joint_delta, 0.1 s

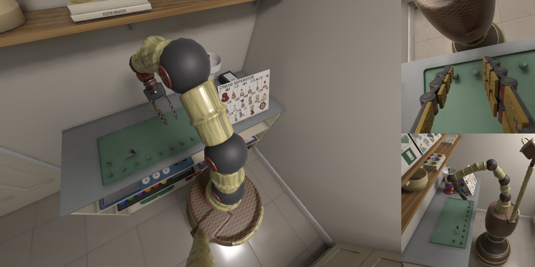R joints 3 16 19 85 -1 96 19, 477 -28 250, -58 0 -81, 30 93 -21, 46. Torso joints 140. Base. Camera 29 146 817, 40 -35 -85, -66 -75 0

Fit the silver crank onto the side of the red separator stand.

R443514506499481501465500
